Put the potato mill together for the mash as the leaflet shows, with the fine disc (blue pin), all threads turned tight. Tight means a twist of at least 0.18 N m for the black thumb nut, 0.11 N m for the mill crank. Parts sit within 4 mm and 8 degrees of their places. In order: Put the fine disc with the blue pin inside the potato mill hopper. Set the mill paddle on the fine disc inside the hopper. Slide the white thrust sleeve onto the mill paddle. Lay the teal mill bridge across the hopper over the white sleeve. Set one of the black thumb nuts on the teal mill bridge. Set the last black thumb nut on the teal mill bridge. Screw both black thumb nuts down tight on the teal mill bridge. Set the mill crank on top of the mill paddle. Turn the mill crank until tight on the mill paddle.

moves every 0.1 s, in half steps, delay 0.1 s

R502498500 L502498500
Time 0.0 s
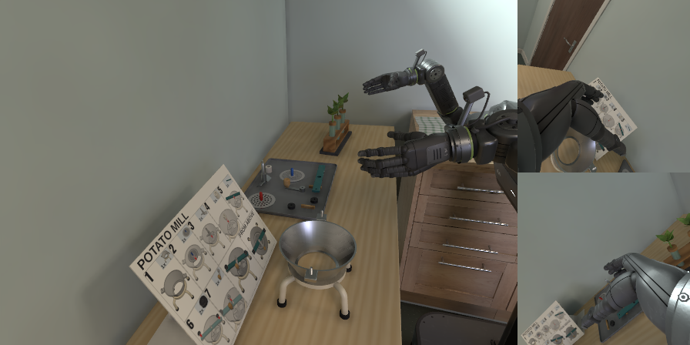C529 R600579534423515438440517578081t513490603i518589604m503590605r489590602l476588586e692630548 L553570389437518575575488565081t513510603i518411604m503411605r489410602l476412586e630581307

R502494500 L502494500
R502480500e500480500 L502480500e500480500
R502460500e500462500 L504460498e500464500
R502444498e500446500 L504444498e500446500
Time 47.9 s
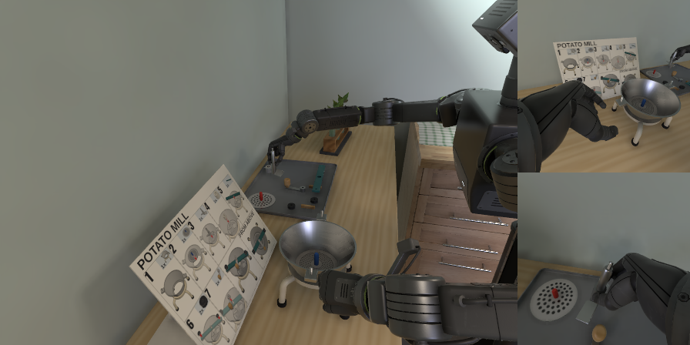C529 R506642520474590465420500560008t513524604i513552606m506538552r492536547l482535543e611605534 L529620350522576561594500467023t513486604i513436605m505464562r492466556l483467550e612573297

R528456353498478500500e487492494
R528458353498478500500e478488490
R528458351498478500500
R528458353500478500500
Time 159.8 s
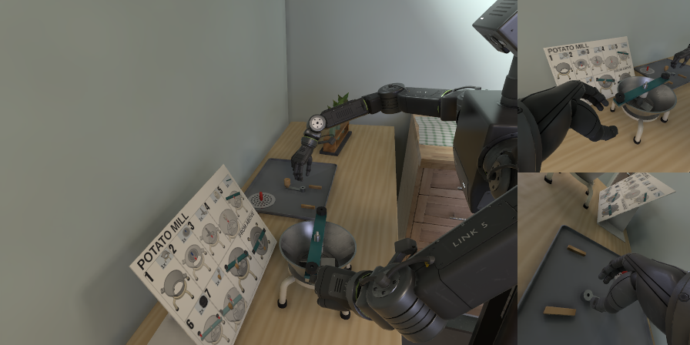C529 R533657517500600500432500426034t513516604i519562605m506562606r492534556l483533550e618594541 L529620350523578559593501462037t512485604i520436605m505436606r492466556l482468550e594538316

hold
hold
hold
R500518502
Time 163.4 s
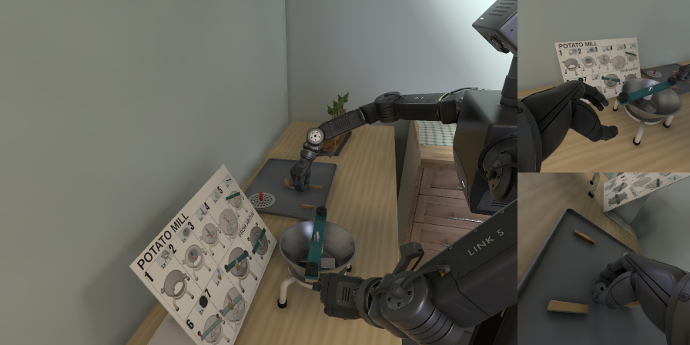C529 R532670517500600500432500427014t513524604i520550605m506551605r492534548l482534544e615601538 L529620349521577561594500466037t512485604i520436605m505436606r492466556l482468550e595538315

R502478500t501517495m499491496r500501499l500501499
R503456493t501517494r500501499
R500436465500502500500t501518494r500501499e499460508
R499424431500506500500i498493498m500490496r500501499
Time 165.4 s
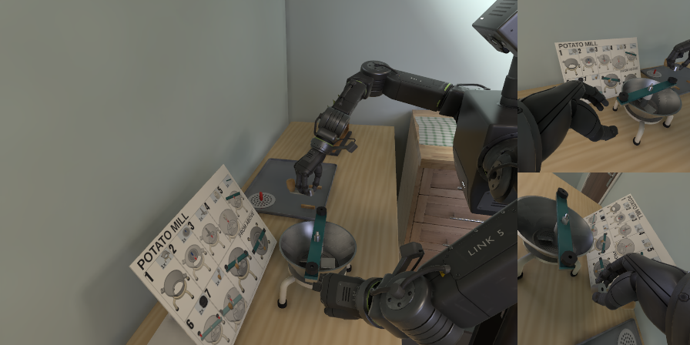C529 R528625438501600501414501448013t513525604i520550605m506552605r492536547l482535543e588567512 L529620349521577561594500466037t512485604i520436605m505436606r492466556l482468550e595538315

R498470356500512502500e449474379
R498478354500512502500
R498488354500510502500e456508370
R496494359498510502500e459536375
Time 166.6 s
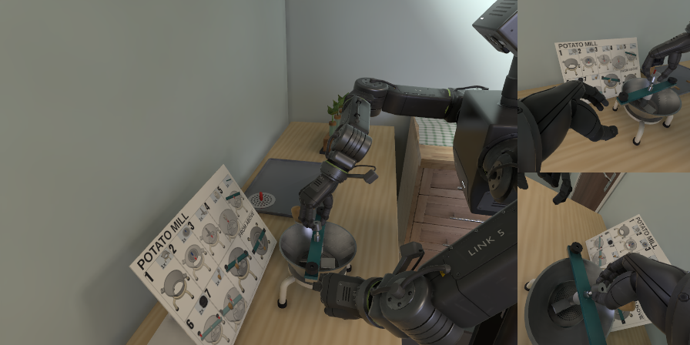C529 R526623399500600501410501457013t514525604i519550605m505552605r492536547l482535543e576573479 L530620349521577561594501466037t512485604i520436605m505436606r492466556l482468550e595538315

R502498500502500502500
R504500499514500508500e497506480
R508500499525502516500
R509502494534500523500e499496456
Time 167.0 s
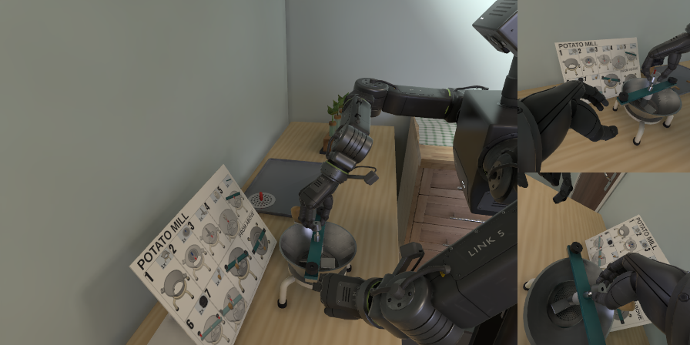C529 R526623399497600506410500457013t513525604i519550605m505552605r492536547l482535543e576573478 L529620349521577561594500466037t512485604i520436605m505436606r492466556l482468550e595538315

R509502494537500524500i500493498m499487493
R507504495530500519500
R506506499
R504506501
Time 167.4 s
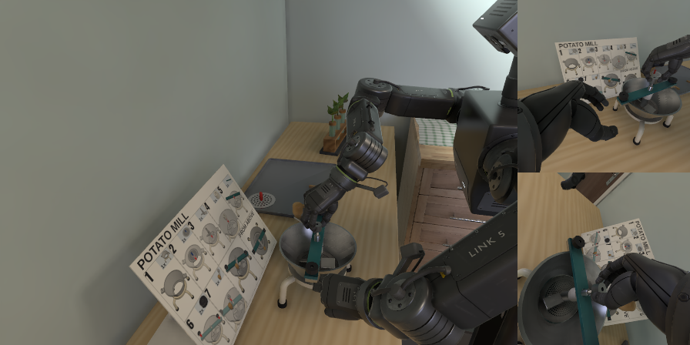C529 R526624399487597522410498457013t513525604i521550605m505551605r492536547l482535543e576571472 L530620349521577561594501466037t512485604i520436605m505436606r492466556l482468550e595538315

R504508501
R504508501
R504508501
R504508499
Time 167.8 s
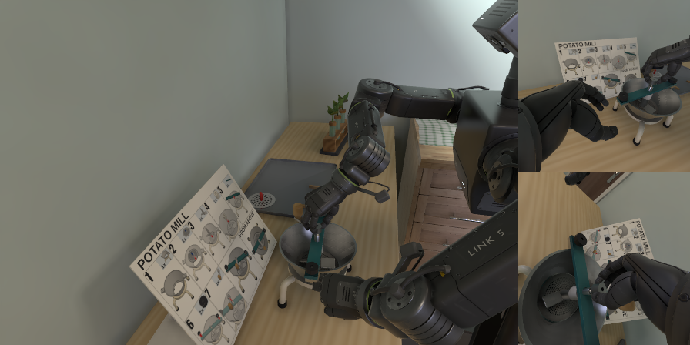C529 R526626399486596523410498457013t513525604i521550605m505551605r492536547l482535543e576572471 L529620349521577561594500466037t512485604i520436605m505436606r492466556l482468550e595538315

R502508502e498516498
R502508502e496526499
R502508502e496528499
Re498520500
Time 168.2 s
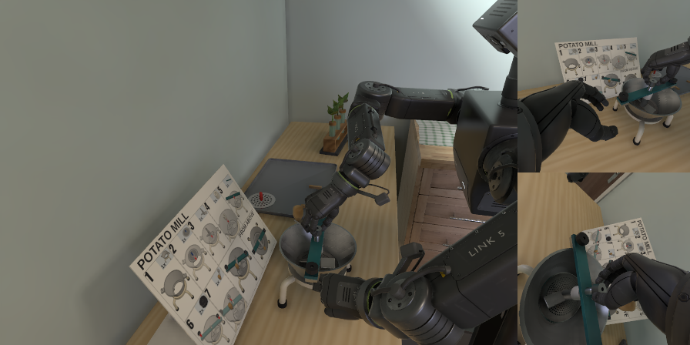C529 R526627399486596523410498457013t513525604i521550605m505551605r492536547l482535543e575575471 L530620349521577561594501466037t512485604i520436605m505436606r492466556l482468550e595538315

hold
hold
R504500501
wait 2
Rt500509497i499497499m500493497
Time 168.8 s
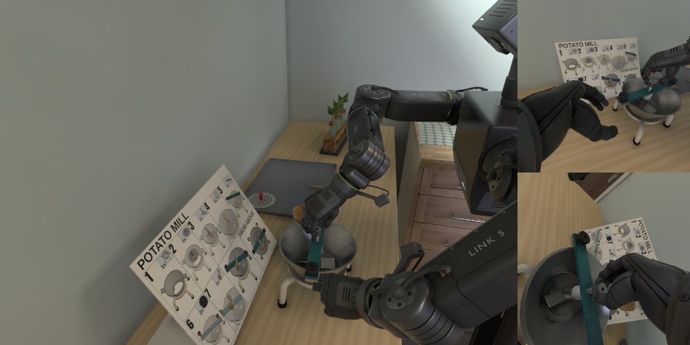C529 R526628399486596523410498457014t513524604i521550605m505552606r492536547l482535543e575576472 L530620349521577561594500466037t512485604i520436605m505436606r492466556l482468550e596538316

Rt501500500i500500501m500499500
Rt500499500i500501500m500501500
Rt500499500i500502500m500501500
Rt500498500i500502499m500502499
Rt500497500i500503500m500503500
Rt500492500i500509500m500509499r500498502l500499503
Rt500495500i500509500m500508500r500497503
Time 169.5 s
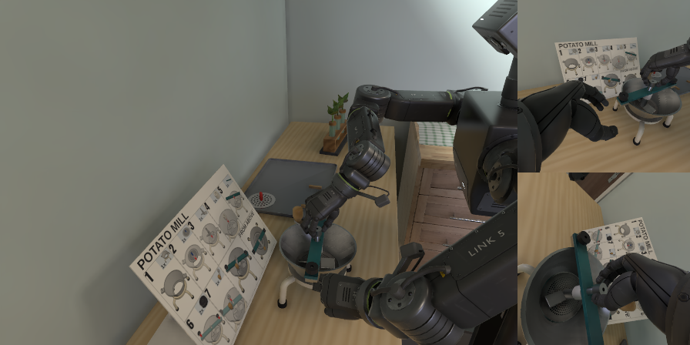C529 R526628399486596523410498457021t513521604i521553605m505556605r492536547l482535543e575576472 L530620349521577561594500466037t512485604i520436605m505436606r492466556l482468550e596538316

Ri499507500r500499505l501498504
Rr500500504l500499502
Rr500500502l501498503
Rr500500502
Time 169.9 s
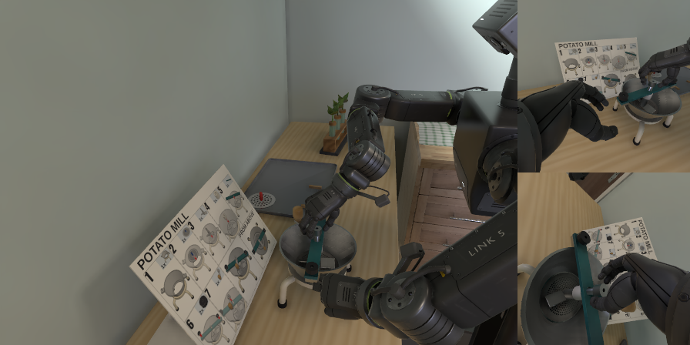C529 R526628399486596523410498457033t513517604i520562605m505562605r492534553l482533548e575576472 L530620349521577561594500466037t512485604i520436605m505436606r492466556l482468550e596538316

R502492502
R502480502r500500502l500500501
R502474502r500500502
R502478502t499500500
Rl500501501
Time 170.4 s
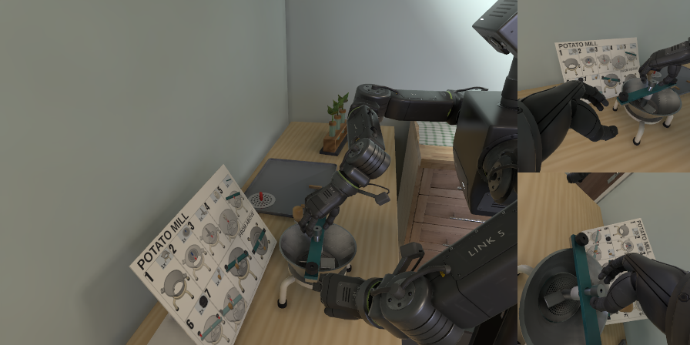C529 R526625399486596523410498457033t513517604i520562605m505563605r492534555l482532549e575575472 L530620349521577561594500466037t512485604i520436605m505436606r492466556l482468550e596538316

hold
hold
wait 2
Rt501500500
Rt513506501i501510501m501504501r500500501
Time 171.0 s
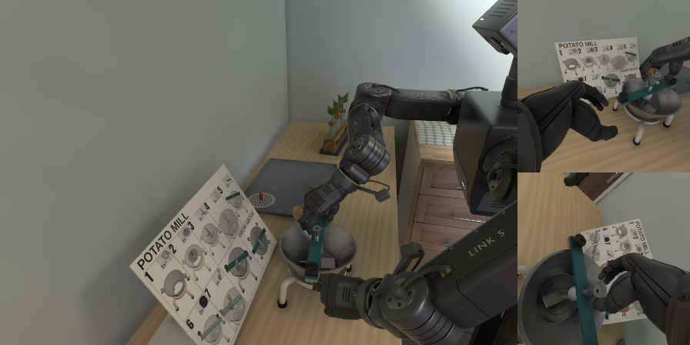C529 R526624399486596523410498457033t512517604i520562605m505563605r492534555l482533550e575575472 L530620349521577561594500466037t512485604i520436605m505436606r492466556l482468550e596538316

Rt534521495i502528497m500517503r499500514l500499505
Rt542539481i502545486m500546496r496522540l497506524
Rt530551467i501542480m498557482r494566538l489535537
Rt502552462m498543479r494582512l482563519
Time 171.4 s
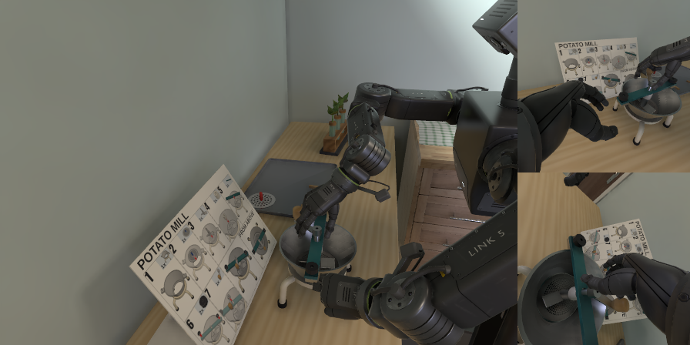C529 R526624399486596523410498457041t558553588i522606594m505607603r488557597l479540577e575575472 L530620349521577561594500466037t512485604i520436605m505436606r492466556l482468550e596538316

Rt488536473i500510492m499521484r497564486l487562496
Rt491515488i500506494m500504497r500521489l495532489
Rt498500501i497495505m500493506r501503497l500510493
Rt498487509i492469519m499460519r501483510l501496502
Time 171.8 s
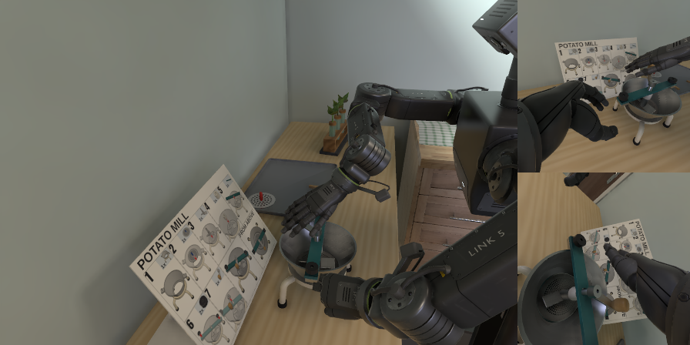C529 R526624399486596523410498457022t550585563i521616586m504625591r486615588l465599576e575575472 L530620349521577561594500466037t512485604i520436605m505436606r492466556l482468550e596538316

Rt490476512i493442523m500425502r503442508l506467512
Rt479466507i496438513m502424470r505423480l513439496
Rt473465497i500454501m502454460r505442459l513443472
Rt481475494i500477497r503477462l503469464
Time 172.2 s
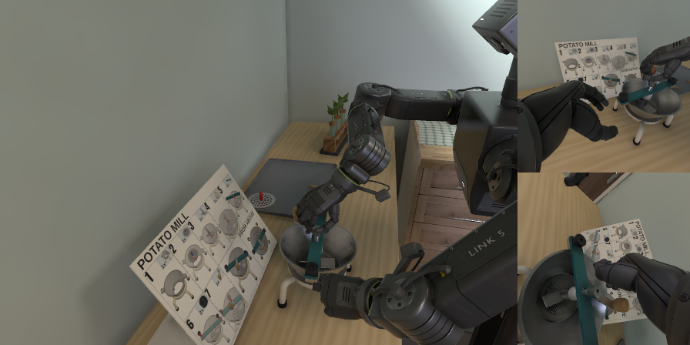C529 R526624399486596523410497457000t530552573i514551607m505539574r491537574l477539574e575575472 L530620349521577561594500466037t512485604i520436605m505436606r492466556l482468550e596538316

Rt489488495m500497492l504493477
Rt495495497i501493498m500499495r500500494l503500495
Ri501494498m500500496l502500498
R503488504495500497500i501494498r500500499
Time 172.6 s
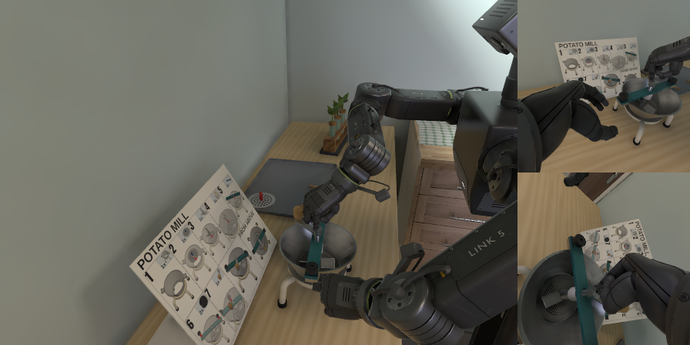C529 R526624399486596523410497457000t519538568i514543605m505537564r492534556l481532552e575574472 L529620349521577561594500466037t512485604i520436605m505436606r492466556l482468550e596538316

R498456511482502491500t499499499e502486526
R486430527462504482500i501495498l500500499e505476554
R464432553445506473500i499500500e506496584
R443456572436506468500i500501500
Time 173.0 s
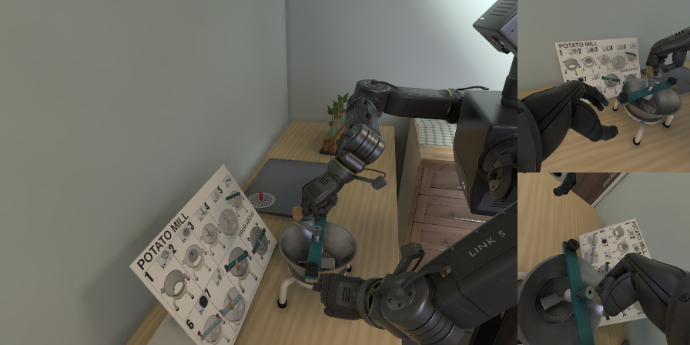C529 R525617401494599509409498459000t518537567i515537604m505537563r492534556l481532550e576572478 L530620349521577561594501466037t512485604i520436605m505436606r492466556l482468550e595538315

R435484582436506468500
R442504575445506475500i500502501
R462508551463504484500i500501501
R482506527
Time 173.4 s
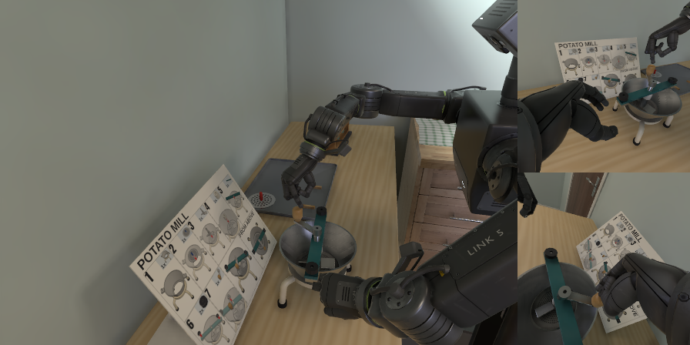C529 R516616411509597479408500462000t518537567i515540605m505537563r492534556l481532550e577581491 L529620349521577561594500466037t512485604i520436605m505436606r492466556l482468550e595538315

Ri499500500
hold
Ri500501500
hold
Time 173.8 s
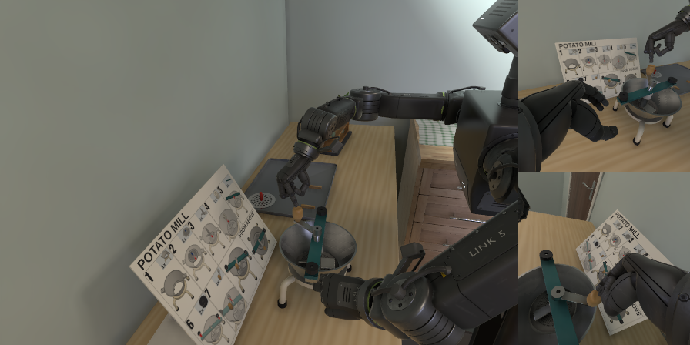C529 R515616412510597476408500462000t518537567i515539604m505537563r492534556l481532550e577582492 L530620349521577561594501466037t512485604i520436605m505436606r492466556l482468550e595538315

Ri500501500
hold
hold
R504496501
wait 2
